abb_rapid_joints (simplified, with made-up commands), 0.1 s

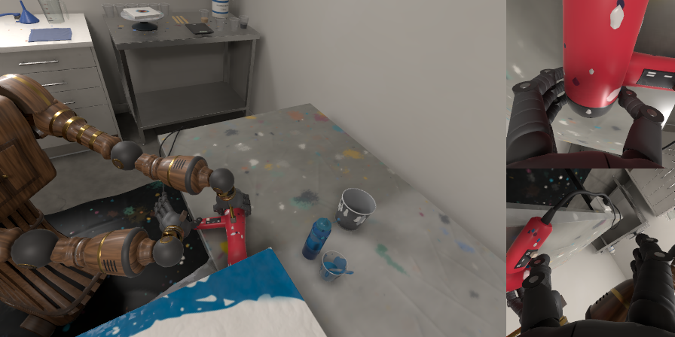R joints 58 -19 41 54 -102 -142, 627 162 845, -34 83 -45, -87 -10 48, 126, tips 0 -75 145, 23 74 147, 0 74 147, -23 74 147. L joints 70 -3 30 -18 -94 25, 788 272 787, 12 29 -95, -89 -39 -23, 73, tips 0 47 145, 23 -41 146, 0 -43 147, -23 -38 147. Torso joints 557. Camera 949 -312 1595, -14 71 -69, 95 28 10
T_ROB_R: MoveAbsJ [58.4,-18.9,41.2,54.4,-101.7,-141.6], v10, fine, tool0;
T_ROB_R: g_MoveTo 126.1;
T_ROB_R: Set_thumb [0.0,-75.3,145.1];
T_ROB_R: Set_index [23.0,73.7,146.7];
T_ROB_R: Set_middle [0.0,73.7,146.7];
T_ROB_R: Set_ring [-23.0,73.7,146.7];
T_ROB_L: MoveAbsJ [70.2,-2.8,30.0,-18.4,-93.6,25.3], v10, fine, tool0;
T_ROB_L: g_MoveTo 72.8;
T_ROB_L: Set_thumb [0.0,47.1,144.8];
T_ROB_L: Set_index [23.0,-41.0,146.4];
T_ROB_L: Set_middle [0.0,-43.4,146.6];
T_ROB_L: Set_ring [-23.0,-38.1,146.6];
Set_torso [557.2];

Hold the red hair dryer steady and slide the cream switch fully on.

T_ROB_R: MoveAbsJ [58.2,-19.3,40.6,55.5,-101.0,-141.4], v80, fine, tool0;
T_ROB_R: Set_index [23.0,73.6,146.8];
T_ROB_R: Set_middle [0.0,73.6,146.8];
T_ROB_R: Set_ring [-23.0,73.6,146.8];
T_ROB_L: MoveAbsJ [71.3,-2.9,28.0,-18.2,-92.9,26.7], v80, fine, tool0;
T_ROB_L: g_MoveTo 58.1;
T_ROB_L: Set_thumb [0.0,6.4,133.9];
T_ROB_L: Set_index [23.0,-20.1,142.6];
T_ROB_L: Set_middle [0.0,-22.3,143.7];
T_ROB_L: Set_ring [-23.0,-15.1,141.7];
